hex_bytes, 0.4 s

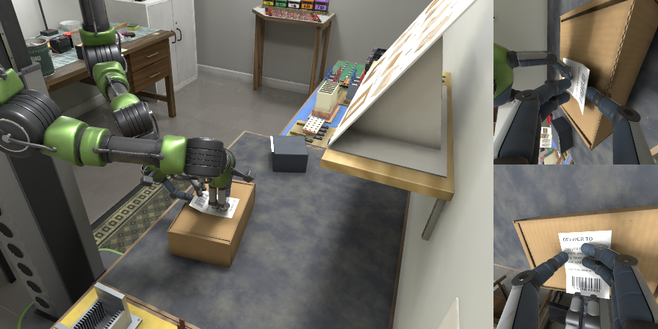R -42 592 708, 6 97 23, -26 24 -94, 19, tips 0 -20 145, 12 16 146, -12 16 146. L -115 580 714, 80 55 -22, -53 83 14, 20, tips 0 22 146, 12 -15 146, -12 -15 146. Base. Camera 691, 1 57 82, 100 -3 0

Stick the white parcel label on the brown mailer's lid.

7F97FA807800800800C1180080080080081B80680081B8007FE7FF7F2800800800E128007CE7FA800800800800800800800800800
